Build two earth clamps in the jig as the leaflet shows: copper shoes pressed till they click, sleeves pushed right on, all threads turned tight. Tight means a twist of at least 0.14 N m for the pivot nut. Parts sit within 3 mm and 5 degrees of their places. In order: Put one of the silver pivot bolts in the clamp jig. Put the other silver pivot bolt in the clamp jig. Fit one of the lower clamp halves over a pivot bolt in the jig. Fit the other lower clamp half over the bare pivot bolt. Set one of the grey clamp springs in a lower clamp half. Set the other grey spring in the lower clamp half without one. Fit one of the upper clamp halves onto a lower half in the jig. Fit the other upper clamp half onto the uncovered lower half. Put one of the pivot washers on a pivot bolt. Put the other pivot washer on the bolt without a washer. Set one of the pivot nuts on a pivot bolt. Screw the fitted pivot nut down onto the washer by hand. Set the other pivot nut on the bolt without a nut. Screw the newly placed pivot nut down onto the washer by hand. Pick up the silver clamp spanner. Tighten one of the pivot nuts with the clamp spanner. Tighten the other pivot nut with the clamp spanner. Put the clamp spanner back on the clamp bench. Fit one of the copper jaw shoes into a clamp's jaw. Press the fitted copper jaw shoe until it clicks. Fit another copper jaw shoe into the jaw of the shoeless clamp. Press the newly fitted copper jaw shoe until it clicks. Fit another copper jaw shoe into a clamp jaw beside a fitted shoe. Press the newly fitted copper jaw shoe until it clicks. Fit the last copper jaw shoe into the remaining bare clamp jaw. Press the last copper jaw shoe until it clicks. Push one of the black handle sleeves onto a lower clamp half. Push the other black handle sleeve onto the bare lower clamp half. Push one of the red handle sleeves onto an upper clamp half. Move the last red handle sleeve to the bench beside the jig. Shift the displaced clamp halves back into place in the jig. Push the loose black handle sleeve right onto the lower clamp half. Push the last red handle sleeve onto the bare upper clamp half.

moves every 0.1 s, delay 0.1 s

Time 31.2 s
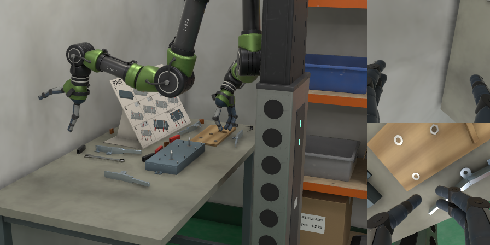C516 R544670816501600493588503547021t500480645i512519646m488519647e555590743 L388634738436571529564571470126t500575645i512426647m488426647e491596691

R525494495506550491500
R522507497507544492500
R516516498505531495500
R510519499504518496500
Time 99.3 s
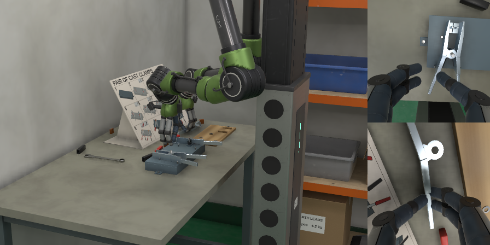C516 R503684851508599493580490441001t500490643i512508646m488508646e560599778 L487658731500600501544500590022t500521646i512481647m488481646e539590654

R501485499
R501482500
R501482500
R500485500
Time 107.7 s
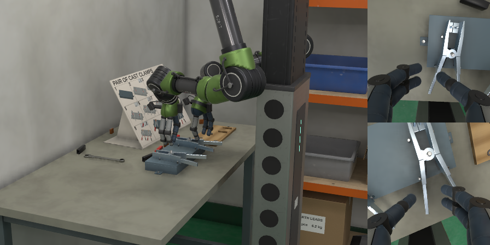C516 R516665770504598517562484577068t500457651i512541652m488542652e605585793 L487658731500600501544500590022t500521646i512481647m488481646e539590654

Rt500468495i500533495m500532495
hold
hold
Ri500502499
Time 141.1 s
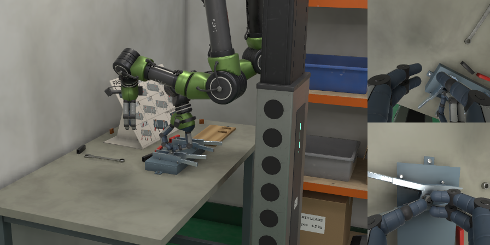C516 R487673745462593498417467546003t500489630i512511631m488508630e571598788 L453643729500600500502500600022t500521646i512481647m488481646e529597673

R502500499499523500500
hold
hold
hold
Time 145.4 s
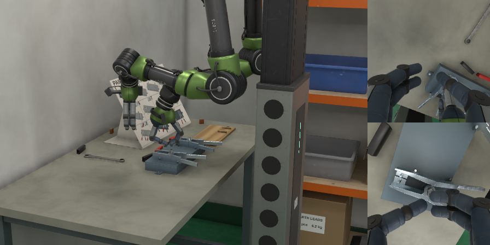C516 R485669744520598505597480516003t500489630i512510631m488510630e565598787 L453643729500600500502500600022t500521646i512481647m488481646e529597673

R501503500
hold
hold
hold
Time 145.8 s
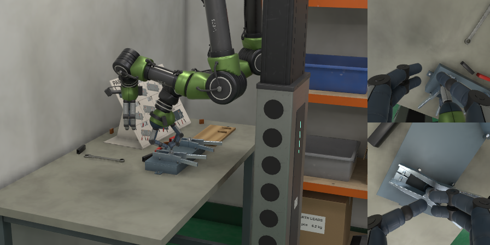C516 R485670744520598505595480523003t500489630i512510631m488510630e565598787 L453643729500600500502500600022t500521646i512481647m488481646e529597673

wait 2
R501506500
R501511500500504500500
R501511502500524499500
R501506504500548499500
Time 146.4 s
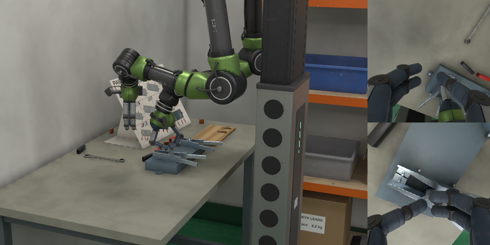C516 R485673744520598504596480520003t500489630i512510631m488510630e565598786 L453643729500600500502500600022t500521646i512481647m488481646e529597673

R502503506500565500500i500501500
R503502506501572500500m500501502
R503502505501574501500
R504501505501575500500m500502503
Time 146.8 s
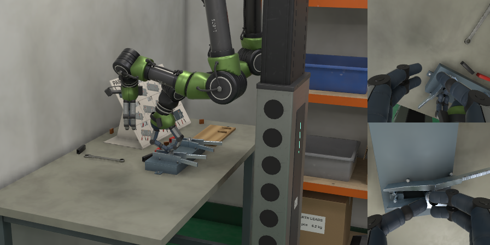C516 R486673746519598489585478452002t500489630i512509630m488509628e563599786 L453643729500600500502500600022t500521646i512481647m488481646e529597673

R505501504501575500500i500502501
R506502503501575500500m500503504
R507502502501575500500
R507502500501575499500i500502502
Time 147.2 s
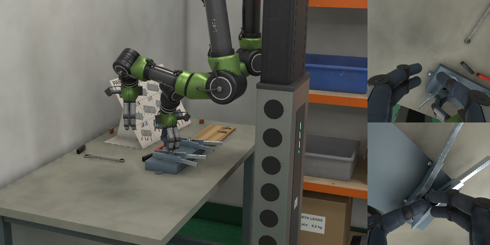C516 R487673746503598478518478404002t500489630i512509630m488509629e561599784 L453643729500600500502500600022t500521646i512481647m488481646e529597673

R507502499501575499500m500504505
R506502498501570498500i500503502
R505502499501550498500
R504502500500527498500m500505505
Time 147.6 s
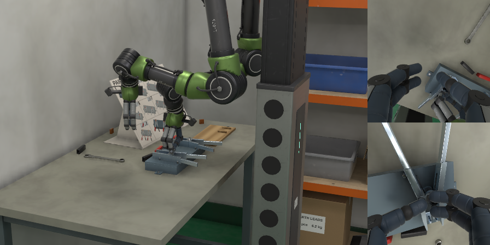C516 R488673746486598483440478423003t500489630i512510631m488509629e559599783 L453643729500600500502500600022t500521646i512481647m488481646e529597673

Rm500505505
Rm500505505
hold
Ri500501500m500505505
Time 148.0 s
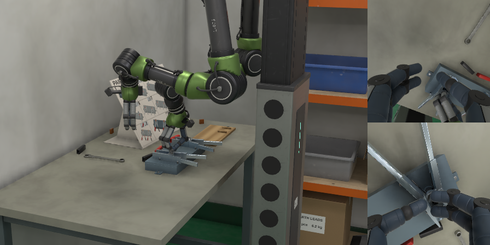C516 R488673746484598485429479433004t500489630i512511631m488509630e559599783 L453643729500600500502500600022t500521646i512481647m488481646e529597673

R501501499
R501497499
R500495500500487500500m500505505
R498496501500464500500i500499499m500505504
R496498501500443500500
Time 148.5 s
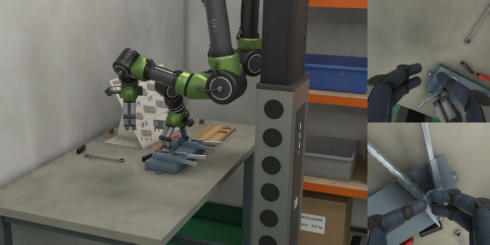C516 R488672746486598484434479428005t500489630i512512631m488512633e559599783 L453643729500600500502500600022t500521646i512481647m488481646e529597673

R496499501501431500500m500499498
R496499501501427500500i500499500m500496496
R496499501501426500500
R496499499501426500500
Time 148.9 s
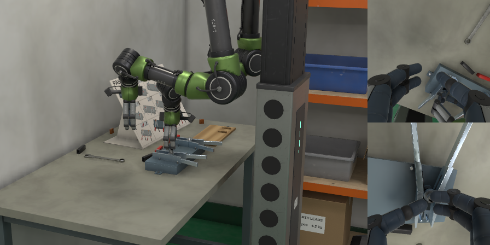C516 R487672746501598479505478402005t500489630i512510631m488512632e561599784 L452643729500600500502500600022t500521646i512481647m488481646e529597673

R496499498500426501500
R497499497500426501500
R498500496500426501500
R499500495500426501500
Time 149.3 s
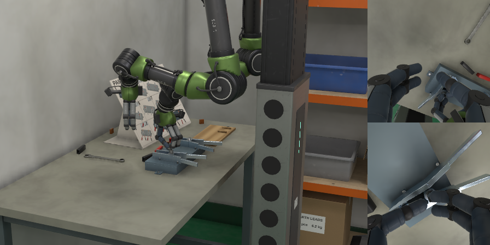C516 R486672746518598487578478441004t500489630i512510631m488510631e563599786 L453643729500600500502500600022t500521646i512481647m488481646e529597673

R499500495500426501500
R499501496500439502500
R499505498500462502500
R500507501500496501500
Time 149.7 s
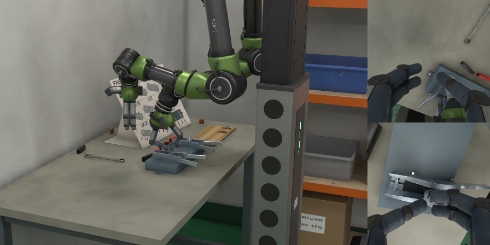C516 R485672744521598503597479515004t500489630i512510631m488510631e565598786 L453643729500600500502500600022t500521646i512481647m488481646e529597673

R502506504500532500500
R502503505500557499500
R503502506500570500500
R503501506500574500500
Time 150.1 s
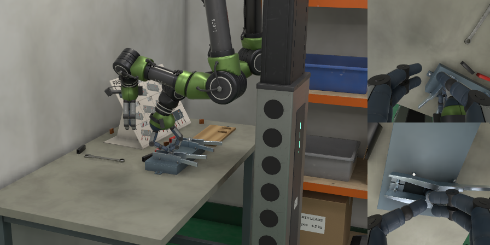C516 R485673745521598496596478482003t500489630i512508628m488510631e564598786 L453643729500600500502500600022t500521646i512481647m488481646e529597673

R504501506501575501500
R504501505501576501500i500504504
R505501504501576500500i500505505
R506502503501576500500i500506505
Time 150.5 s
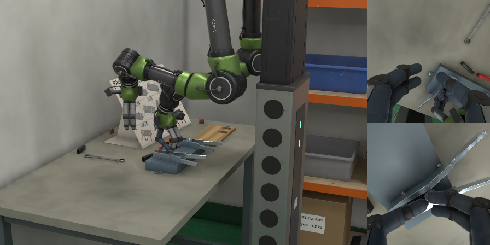C516 R486673746508598479538478410002t500489630i512507628m488510631e562599785 L453643729500600500502500600022t500521646i512481647m488481646e529597673

R507502502501575499500
R507502500501575499500i500507506
R507502499501575499500i500508506
R506502499502562499500
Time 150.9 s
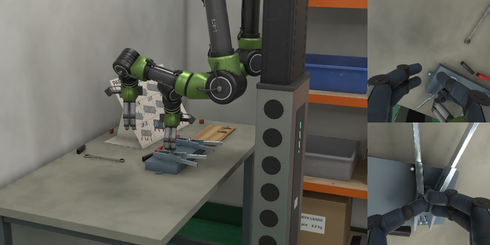C516 R488673746492597479466477409002t500489630i512507628m488510631e559599783 L453643729500600500502500600022t500521646i512481647m488481646e529597673

R504502500502539498500i500509507
Ri500509507
R501502501i500509507
R501502501i500509507
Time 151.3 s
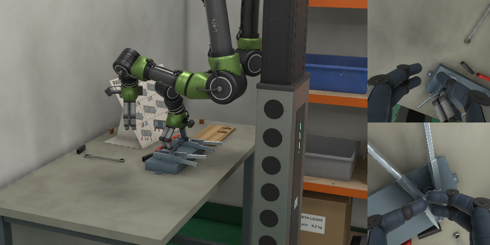C516 R489673746485598485430479432003t500489630i512509629m488510631e559599783 L453643729500600500502500600022t500521646i512481647m488481646e529597673

hold
Ri500508507
R500502501
R500499501
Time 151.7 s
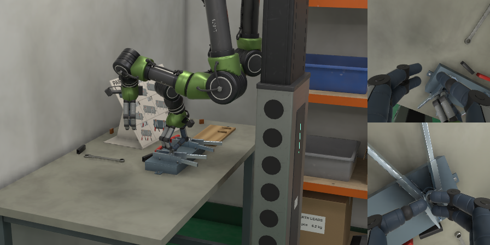C516 R489673746485598485429479432004t500489630i512511630m488510631e559599783 L453643729500600500502500600022t500521646i512481647m488481646e529597673

R500496501501497501500i500507507
R498496501501477501500
R496497502500453501500
R495498502501436500500i500499499
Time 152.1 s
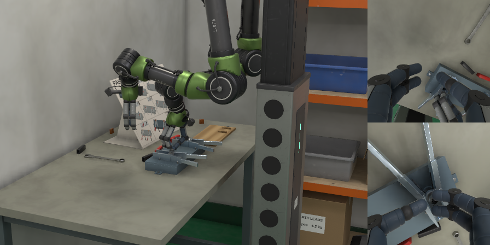C516 R488672746487598483440479423007t500489630i512516636m488510631e559599783 L453643729500600500502500600022t500521646i512481647m488481646e529597673

R496499502501429500500i500495496
R496499501501427500500i500494495
R496499501501426500500i500495496
R496499499501426501500
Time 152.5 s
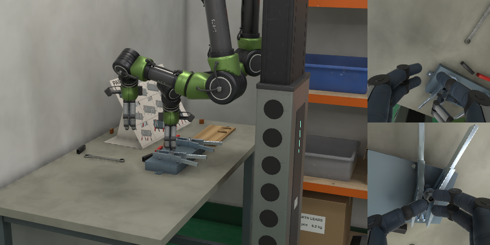C516 R487672746504598478515478404005t500489630i512512633m488510631e561599784 L452643729500600500502500600022t500521646i512481647m488481646e529597673

R497500498501426501500
R498500496500426501500
R499500496500426501500
R499499495500426501500
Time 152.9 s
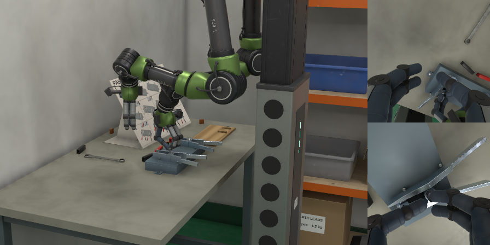C516 R486672745519598489584478450004t500489630i512510631m488510631e563599786 L453643729500600500502500600022t500521646i512481647m488481646e529597673

R499500495500430501500
R499503497500450501500
R500507499500477501500
R501506502500515501500
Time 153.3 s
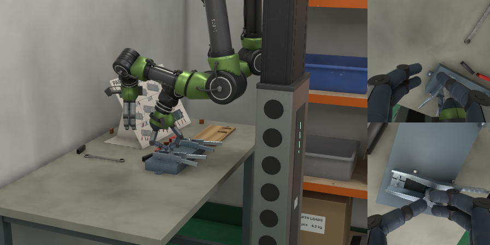C516 R485673744521598505596479520004t500489630i512510631m488510631e565598786 L453643729500600500502500600022t500521646i512481647m488481646e529597673

R502504505500545500500
R502502506500565500500i500501501
R502502506500573500500i500502502
R503502506500575501500i500503503
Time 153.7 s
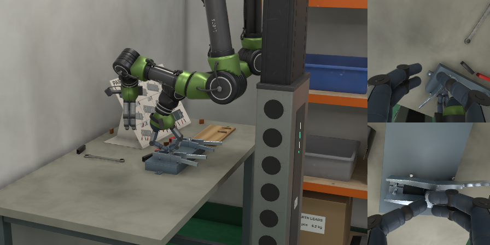C516 R486673745520598491590478462002t500489630i512507628m488510631e563599786 L453643729500600500502500600022t500521646i512481647m488481646e529597673

R504501506501576501500
R505501505501576500500i500505504
R506501504501576500500
R507502503501575500500i500506505
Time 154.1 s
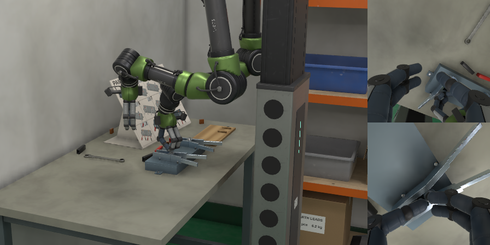C516 R486673746508597479538478410003t500489630i512508628m488510631e561599784 L453643729500600500502500600022t500521646i512481647m488481646e529597673

R507502501502575499500
R507502500501575499500
R506502499501571499500i500506506
R505502500501551499500i500507506
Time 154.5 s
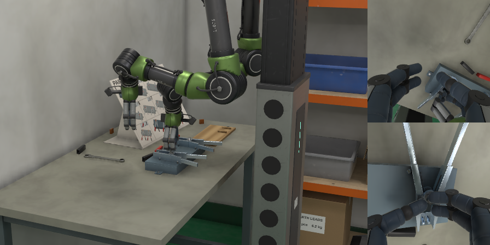C516 R488673746488597481448477418003t500489630i512508628m488510631e559599783 L453643729500600500502500600022t500521646i512481647m488481646e529597673

R504502501501528498500
Ri500508507
hold
R501502501501501500500
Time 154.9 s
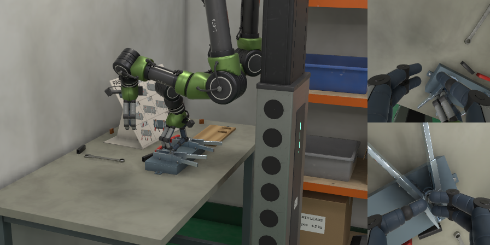C516 R489673746485598485429478432003t500489630i512510629m488510631e559599783 L453643729500600500502500600022t500521646i512481647m488481646e529597673

hold
hold
R501500500
R501497500
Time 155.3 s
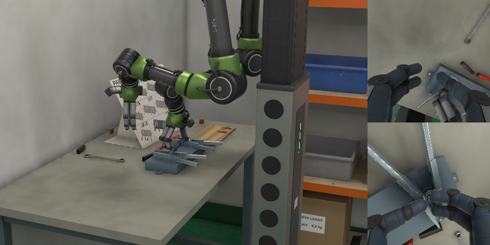C516 R489673746485598485429478433004t500489630i512510630m488510631e559599783 L453643729500600500502500600022t500521646i512481647m488481646e529597673

R499495501501486500500i500507506
R497497502501462500500
R496498503501441500500i500504503
R496499502501430501500i500497497
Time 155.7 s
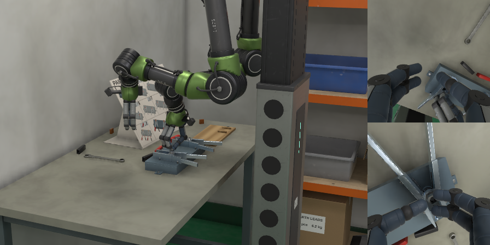C516 R488672746489598481448478417007t500489630i512516636m488510631e559599783 L453643729500600500502500600022t500521646i512481647m488481646e529597673

R496499502501427501500i500495496
R496499501501426501500i500494495
R496499499501426500500
R496499498501426500500
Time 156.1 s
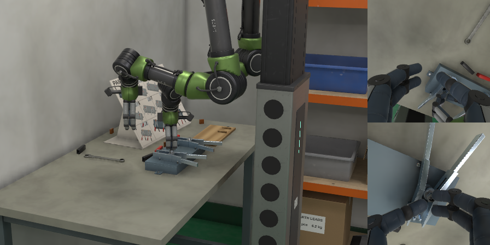C516 R486672746509598480539478410004t500489630i512511631m488510631e561599785 L453643729500600500502500600022t500521646i512481647m488481646e529597673

R497500497501426501500
R498500496500426501500
R499500495500426501500
R500499495500427501500
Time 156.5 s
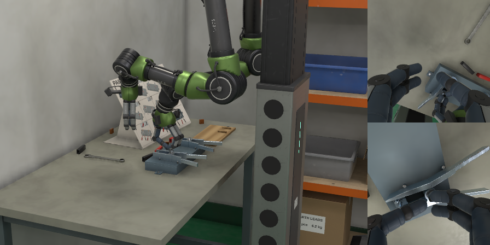C516 R486672745520598492590478462004t500489630i512510631m488510631e564598786 L452643729500600500502500600022t500521646i512481647m488481646e529597673

R500502496500442501500
R500506498500465501500
R500507501500500501500
R501505504500534500500
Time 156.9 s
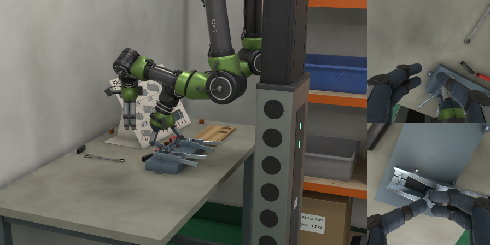C516 R485673744521598505596479520004t500489630i512510630m488510631e565598786 L453643729500600500502500600022t500521646i512481647m488481646e529597673

R502503505499559500500
R502502506500571500500
R503501506500575501500
R503501506501575501500i500503503
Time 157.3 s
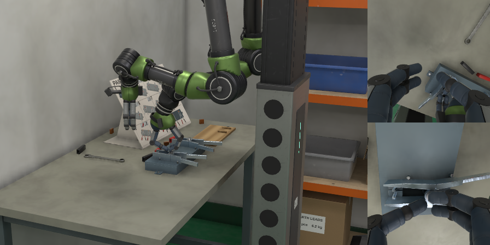C516 R486673745520598491589478460003t500489630i512508628m488510631e563599786 L453643729500600500502500600022t500521646i512481647m488481646e529597673

R504501505501576500500i500503504
R505501504501576500500i500504504
R507501503501576499500i500505505
R507502502502575499500
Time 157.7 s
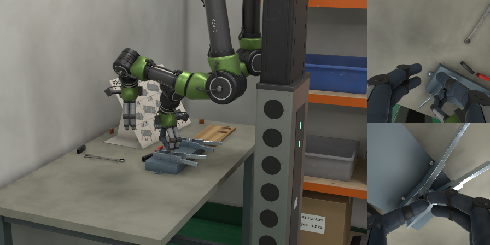C516 R487673746505597478526478406002t500489630i512508628m488510631e561599784 L453643729500600500502500600022t500521646i512481647m488481646e529597673

R507502501502575499500i500506506
R507502500501575499500
R506502500501560499500i500507506
R504502501501537499500i500507506
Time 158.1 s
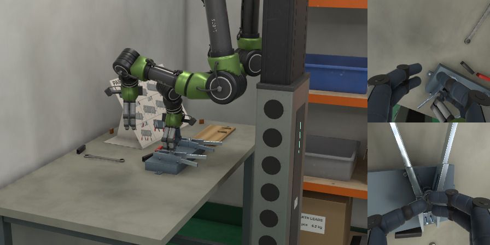C516 R488673746486597482439478424003t500489630i512508629m488510631e559599783 L453643729500600500502500600022t500521646i512481647m488481646e529597673

R503502501i500507506
Ri500507506
Ri500507506
Ri500507506
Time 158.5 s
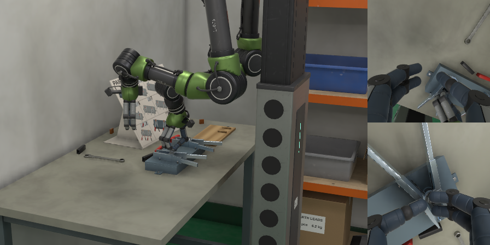C516 R489673746485598485429478433003t500489630i512509630m488510631e559599783 L453643729500600500502500600022t500521646i512481647m488481646e529597673

Ri500507506
R501502501i500507506
R501498501
R500496501501495500500i500507506
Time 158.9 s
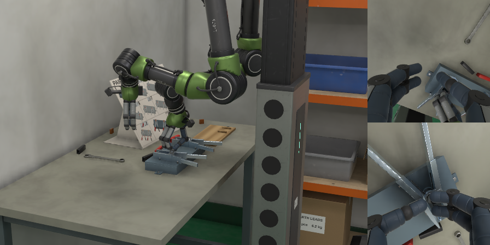C516 R489673746485598485429478433004t500489630i512510630m488510631e559599783 L453643729500600500502500600022t500521646i512481647m488481646e529597673

R498496501501474500500
R497498502501451500500
R496499503501435500500i500502501
R496499502501428500500i500496497
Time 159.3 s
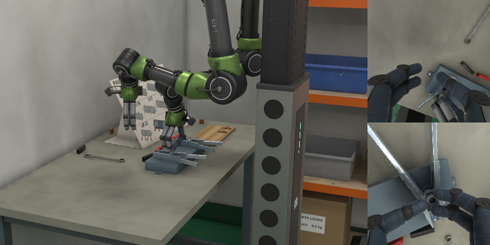C516 R488672746491598480456478413007t500489630i512516636m488510631e559599783 L453643729500600500502500600022t500521646i512481647m488481646e529597673

R496499501501426501500i500494496
R496499500501426501500i500495496
R496499499501426501500i500497497
R496499498501426501500
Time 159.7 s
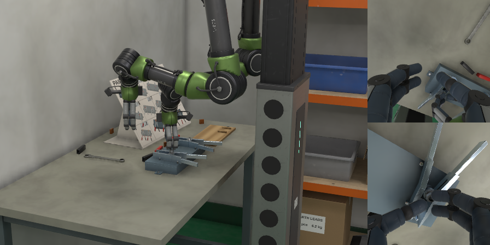C516 R486672746511598481548478415004t500489630i512511631m488510631e562599785 L453643729500600500502500600022t500521646i512481647m488481646e529597673

R497499496500426501500
R499500496500426501500
R499500495500426501500
R500501496500432501500
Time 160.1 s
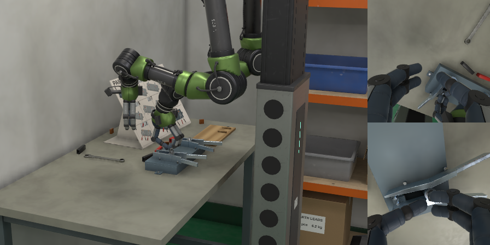C516 R486672745522598496596478482004t500489630i512510631m488510631e564598786 L453643729500600500502500600022t500521646i512481647m488481646e529597673

R499503497500453502500
R500506499500481501500
R501506502500518500500
R502504505500548500500
